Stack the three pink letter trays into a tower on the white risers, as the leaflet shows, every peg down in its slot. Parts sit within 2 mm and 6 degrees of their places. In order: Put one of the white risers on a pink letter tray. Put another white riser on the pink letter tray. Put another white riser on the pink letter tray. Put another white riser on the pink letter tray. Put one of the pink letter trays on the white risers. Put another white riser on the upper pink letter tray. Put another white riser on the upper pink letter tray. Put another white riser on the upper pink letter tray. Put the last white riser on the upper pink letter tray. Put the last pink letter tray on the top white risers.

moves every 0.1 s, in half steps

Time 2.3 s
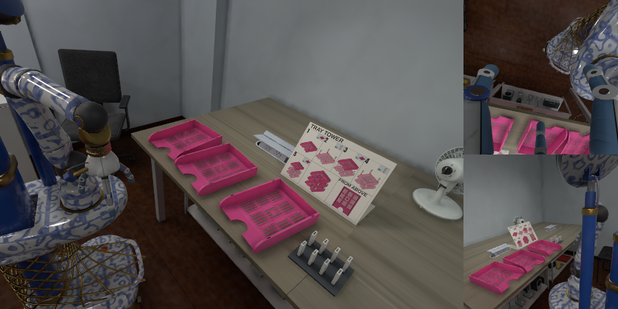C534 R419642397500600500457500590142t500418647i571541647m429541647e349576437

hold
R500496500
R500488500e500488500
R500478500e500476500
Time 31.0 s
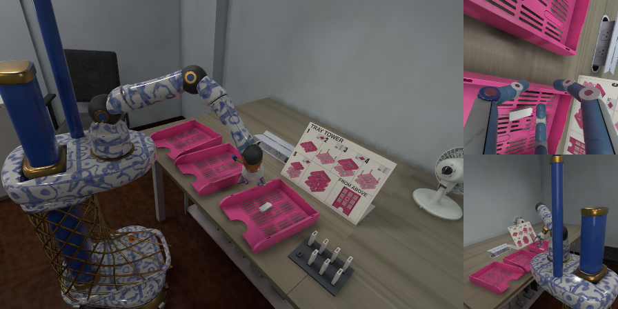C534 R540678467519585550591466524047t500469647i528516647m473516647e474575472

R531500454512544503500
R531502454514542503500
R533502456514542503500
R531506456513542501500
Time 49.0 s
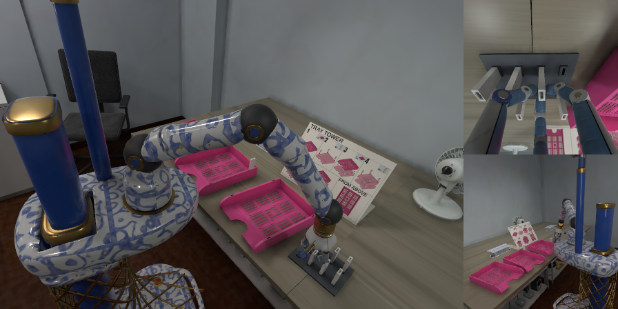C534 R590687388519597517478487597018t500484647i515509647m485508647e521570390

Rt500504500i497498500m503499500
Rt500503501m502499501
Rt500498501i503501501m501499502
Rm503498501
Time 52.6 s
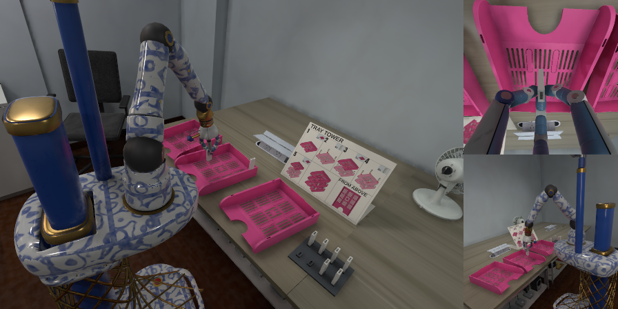C534 R489668507517598512489489599007t500489646i511507646m492505645e445544460

R390502568500502500500e421524518
R396504563501502502500
R411508553
R432512540t500506497m502499499
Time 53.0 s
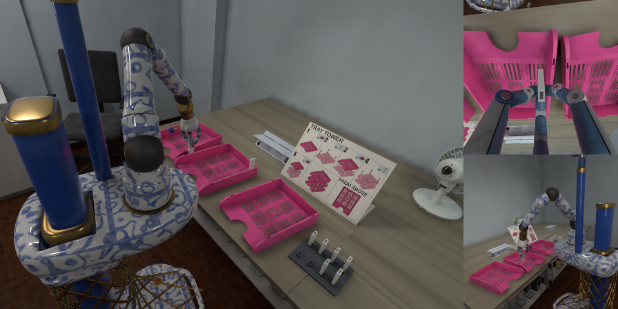C534 R468669521517598511491490599007t500489646i511507646m492505644e430550464

R458518524t500505498i494493496m500500501
R481522512
R495518504
Rm501499499
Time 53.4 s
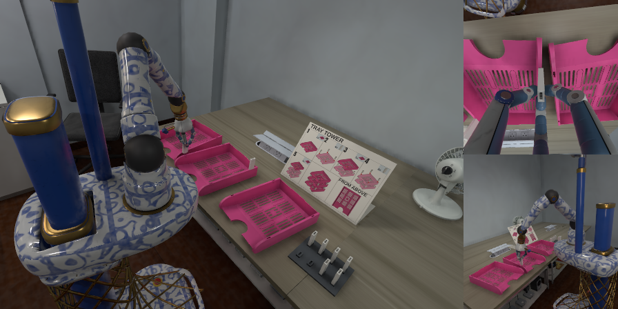C534 R462673525517598512491490599008t500488646i511507646m491506646e427553466

R500500500500502500500
hold
hold
hold
Rt500506497i494492495m502499499
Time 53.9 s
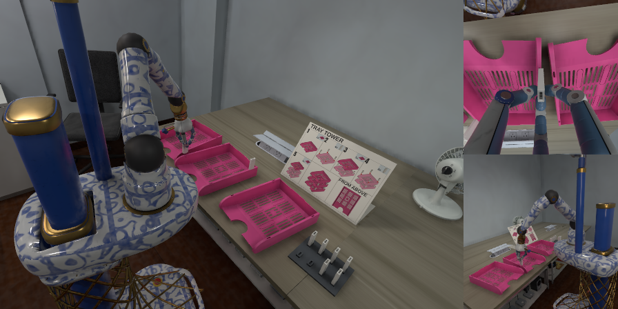C534 R462673525517598511492490599008t500488646i511507646m491505645e427553467

Rt500507497i493492495
R501498497
hold
Rm503499498
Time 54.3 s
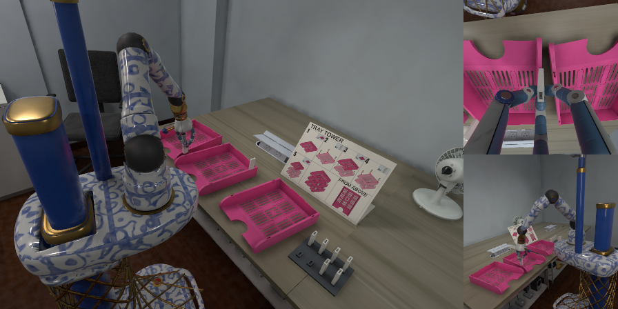C534 R462673524517598512492490599007t500488646i511506646m491505645e427553466

hold
hold
R504506498
R506510498497502499500m502498499
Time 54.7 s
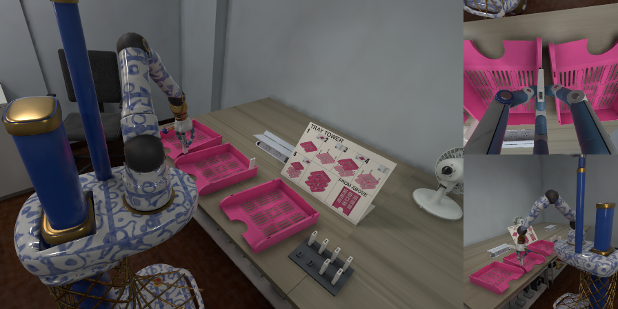C534 R462674524517598512492490599007t500488646i511506646m491505644e427553467

R504508498t500507496
R502502499500500500500
R500500500
hold
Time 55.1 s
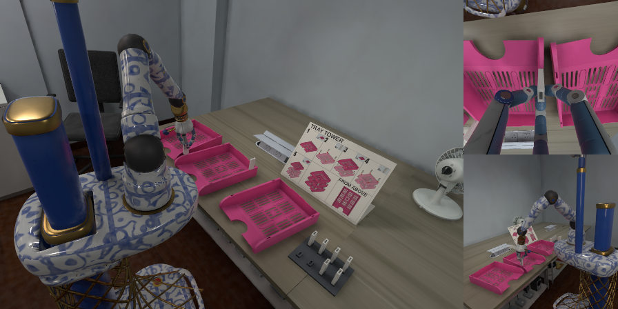C534 R463675524517598511492491599007t500488646i511506646m491505645e427554467

hold
hold
hold
R500500500
R500504500
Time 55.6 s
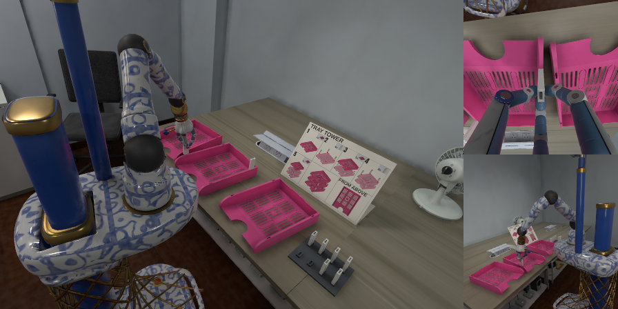C534 R463675524517598511492491599007t500488646i511506646m491505645e427554467

R500510500
R500514500
R500512500
R500506500
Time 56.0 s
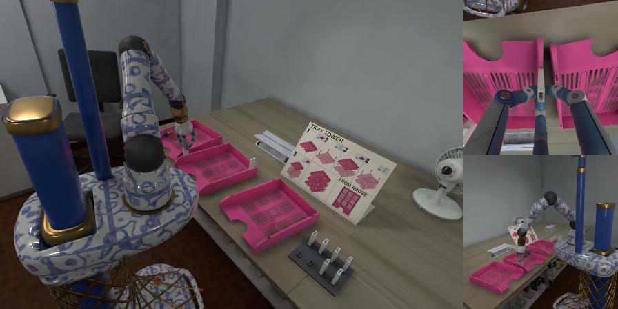C534 R463677524517598511492490599007t500488646i511506646m491505645e427556469

R500504500i492491494m502499499
hold
hold
R500502500t500506497i494493496
Rt500502499i498498499m501500500
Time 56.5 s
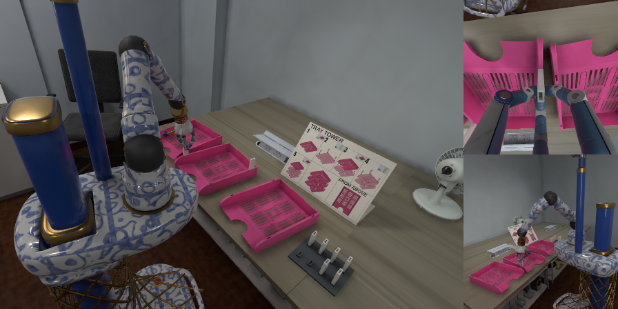C534 R463677524517598511492490599007t500488646i511506645m491505645e427556469

Rt500499500i501500500m499500500
Rt500499500i501500500m499501500
R502500499t500498500i501501500m498501500
Rt500498500i502501500m497502500
Rt500494500i505503500m494503501
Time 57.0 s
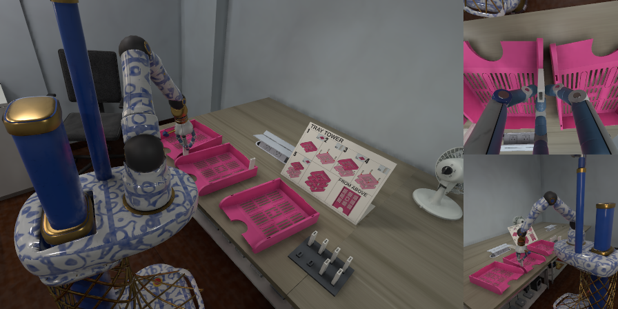C534 R463677524517598511492491599012t500486646i513508646m489506645e427556469

R500492500t500494500i505503500m494504501
R500478500m495503501
R500458500i502501501m496502501
R500444500t500499501
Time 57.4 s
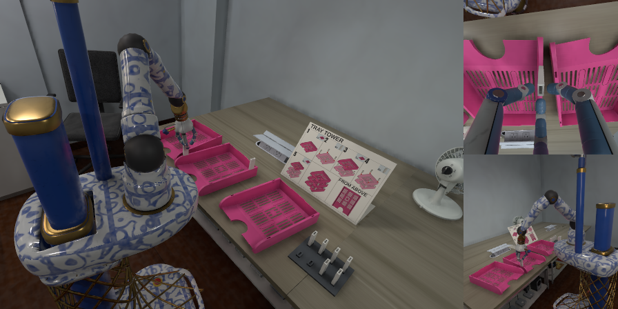C534 R463674524517598511492491599023t500480646i517510646m484509646e427553466

R507446495
R516458487e501478476
R538474471
R561490450499498498500
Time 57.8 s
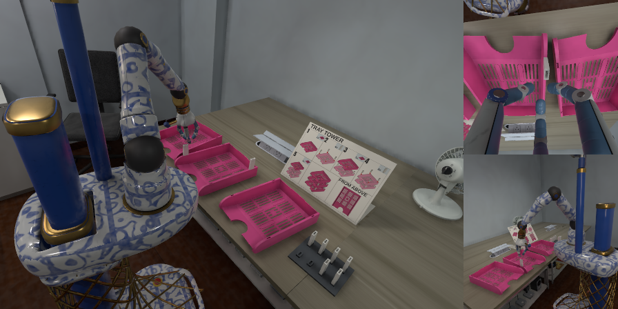C534 R467664521517598511492490599025t500479647i518511647m482510646e429547461

R587500433
R598504424502498499500
R600506419502498499500
R599506417499498498500
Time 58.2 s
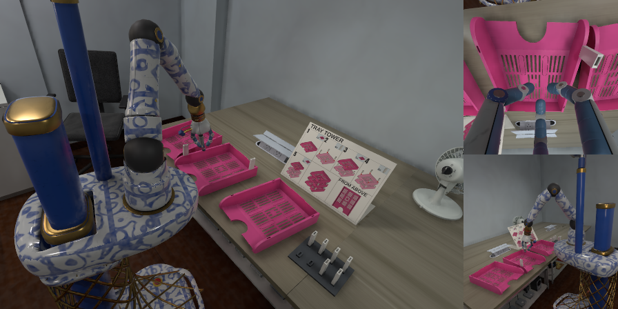C534 R483664508517598512491489599025t500479647i518511647m482510646e442541456

R599506417499498498500
R599506417500496500500
R599506415
R598506413499498498500
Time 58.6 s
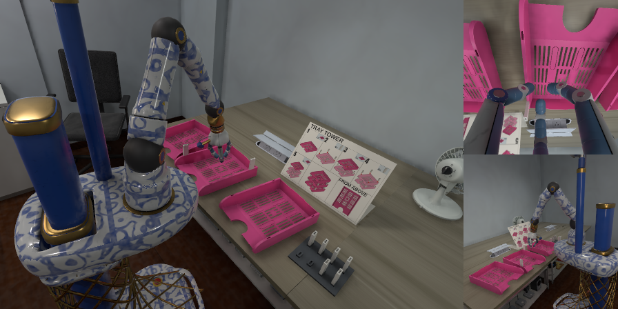C534 R504666490517598513488489599025t500479647i518511647m482510646e460538450

R597506411501498497500e575496462
R594506410e575498457
R594506410499498498500
R592506409499498498500
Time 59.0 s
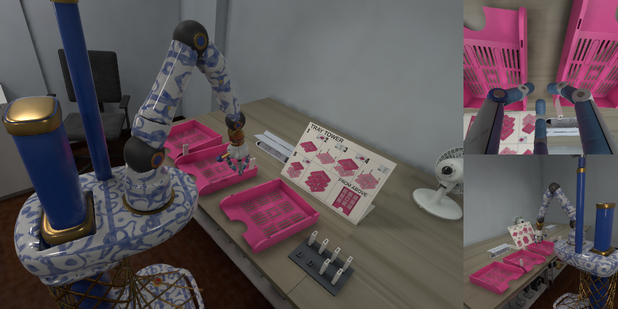C534 R526667469518597513486489598025t500479647i518511647m482510646e477537440

R589506408502498499500
R588506404502498499500
R587506402501498497500
R587506402501498497500
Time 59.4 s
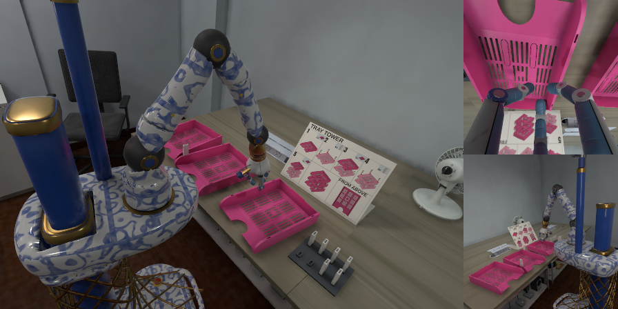C534 R545669449518597514484488598025t500479647i518511647m482510646e491539427

R584506401501498497500
R582506400500498500500e548524445
R581506399500498500500e545528446
R581506399501498497500e542532445
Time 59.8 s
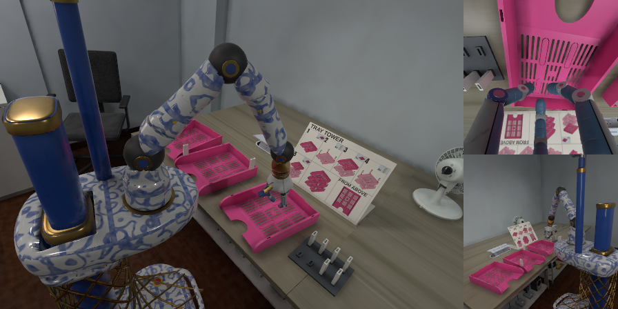C534 R562670428518597515482488598025t500479647i518511647m482510646e502545414

R580506397501498497500
R576506398501496497500
R576506396
R576506396501498497500
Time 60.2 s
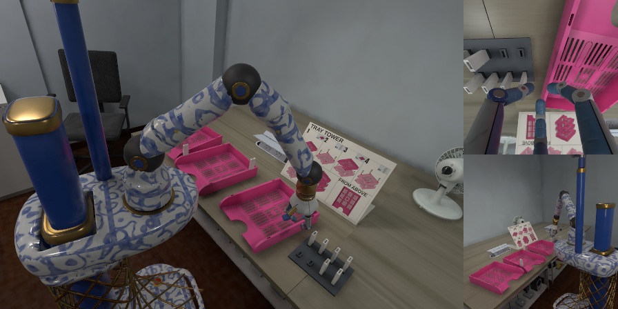C534 R578671406518597516480487597025t500479647i518511647m482510646e511553402

R573508400501498497500
R568508404
R558508417499498498500
R547510432
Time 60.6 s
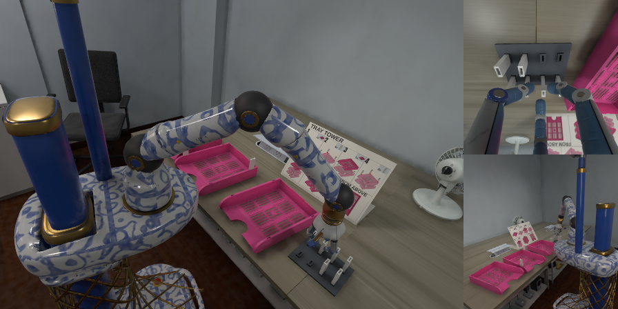C534 R591673388518597517478487597025t500479647i518511647m482510646e518565391

R530516457
R517522478501500497500e512526493
R506516493e506512500
R502506499
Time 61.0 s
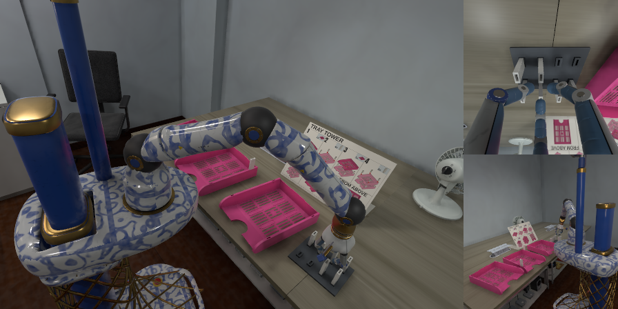C534 R597677379518597518477487596025t500479647i518511647m482510646e521571388

hold
hold
hold
R501510502497502499500
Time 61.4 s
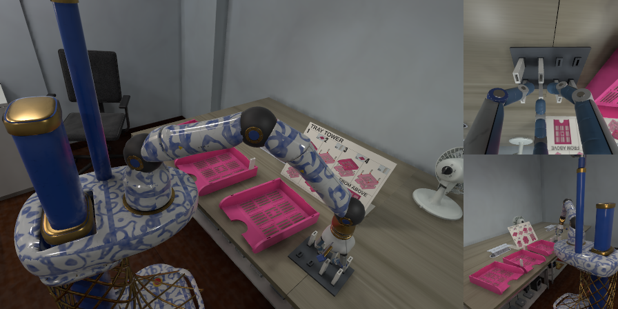C534 R597677379519597518477487597025t500479647i518511647m482510646e521571388

R503520501
R503532501
R500538500
R498536501
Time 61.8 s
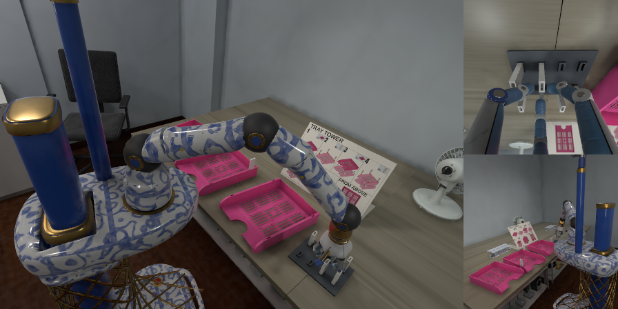C534 R597684379519597516478488597025t500479647i518511647m482510646e522574388

R498528501t500504500i498498500m502499501
R500518500t500506500i496497500m507496501
Rt500506500i495497500m509495500
R500502500t500506500i495497500m506497500
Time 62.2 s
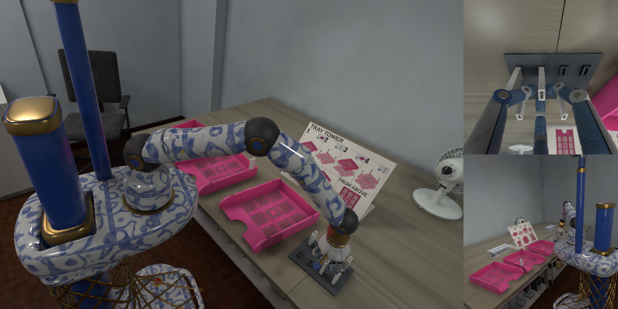C534 R597687380519597516478488597014t500485647i514508647m488506647e523577387

Rt500505500i495497500m504498499
Rt500502499i497499499m503498499
Rt500505497i494496496m507496496
R500500500498500501500t500507496i491494494m509495495
